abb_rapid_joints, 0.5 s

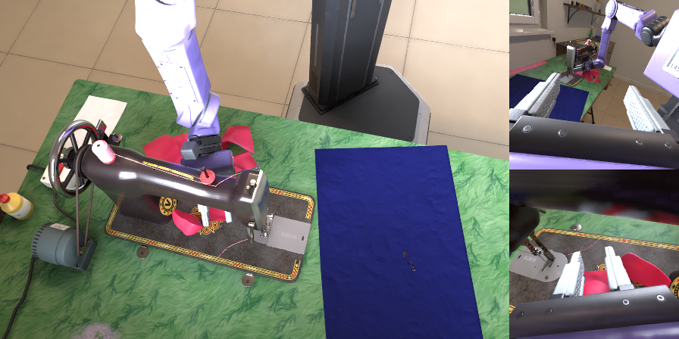R joints 144 69 -54 108 145 -77 22, 300 -616 38, 83 -32 -45, -36 -93 0, 33. L joints 118 33 39 91 58 -88 85, 464 35 330, -39 -92 -7, -92 39 2, 94. Torso joints 756. Camera 604 -628 839, -40 14 -91, 49 87 -9
T_ROB_R: MoveAbsJ [144.0,68.9,-54.0,108.1,145.0,-77.2,22.0], vmax, fine, tool0;
T_ROB_R: g_MoveTo 32.7;
T_ROB_L: MoveAbsJ [118.3,33.2,39.0,91.1,58.1,-88.2,85.0], vmax, fine, tool0;
T_ROB_L: g_MoveTo 94.0;
Set_torso [755.8];

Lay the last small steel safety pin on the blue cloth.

T_ROB_R: MoveAbsJ [143.0,72.1,-51.5,105.5,143.7,-75.3,20.0], vmax, fine, tool0;
T_ROB_R: g_MoveTo 12.7;
